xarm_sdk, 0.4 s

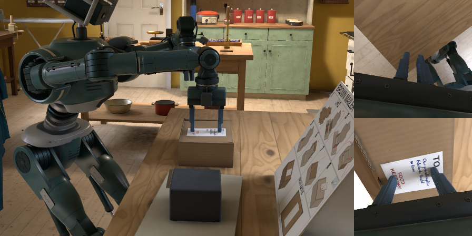R 587 -96 86, 0 0 -100, 89 45 0, 70. L 312 286 145, 20 -20 -96, -42 -90 10, 16. Base. Camera 1210 -1306 500, -49 83 -27, 86 51 1
right.set_servo_cartesian([587.4, -95.8, 85.6, 179.9, -0.1, 116.7])
right.set_gripper_position(538)
left.set_servo_cartesian([312.5, 286.1, 144.8, 173.9, -15.2, -23.1])
left.set_gripper_position(124)
base.move(0.0, 0.0, 0.0)

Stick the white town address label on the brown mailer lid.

right.set_servo_cartesian([567.3, -113.6, 141.7, 180.0, -0.1, 116.7])
right.set_gripper_position(576)
left.set_servo_cartesian([313.3, 286.3, 144.2, 173.8, -15.2, -23.0])
base.move(0.1, -0.2, 0.0)
